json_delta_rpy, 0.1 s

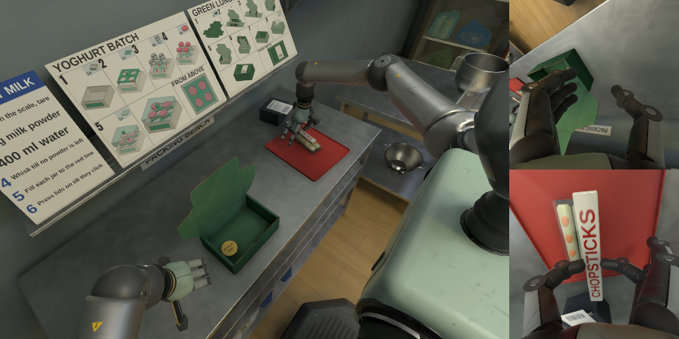R 614 -504 78, 0 0 -100, 26 97 -1, 20, tips 0 -21 129, 23 82 143, 0 16 130, -23 87 141. L 471 253 197, 16 -34 -93, 54 82 -20, 52, tips 0 36 145, 23 -34 147, 0 -34 147, -23 -34 147. Base. Camera 174 314 886, 44 -49 -76, -77 -63 -4

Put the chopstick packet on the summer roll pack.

{"right": {"position": {"x": 1.2, "y": -10.3, "z": -7.1}, "grip": 0.04}}
